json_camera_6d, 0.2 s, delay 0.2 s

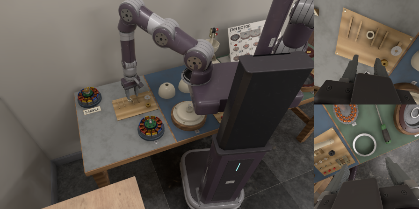R 681 -219 1163, 3 68 73, 100 -8 3, 94. L -144 -55 1237, -2 69 72, 87 -35 36, 42. Base. Camera 967, -3 -68 -73
{"right": {"position": [0.681, -0.219, 1.163], "rotation": [-0.080, -0.726, 0.683, 0.996, -0.078, 0.034], "gripper": 0.094}, "left": {"position": [-0.144, -0.055, 1.237], "rotation": [-0.499, -0.632, 0.593, 0.867, -0.350, 0.356], "gripper": 0.042}, "base": [0.000, 0.000, 0.000]}

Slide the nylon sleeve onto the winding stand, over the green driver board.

{"right": {"position": [0.681, -0.220, 1.163], "rotation": [-0.080, -0.727, 0.682, 0.996, -0.078, 0.034], "gripper": 0.094}, "left": {"position": [-0.172, -0.058, 1.303], "rotation": [-0.498, -0.626, 0.601, 0.867, -0.379, 0.324], "gripper": 0.042}, "base": [0.000, 0.000, 0.000]}
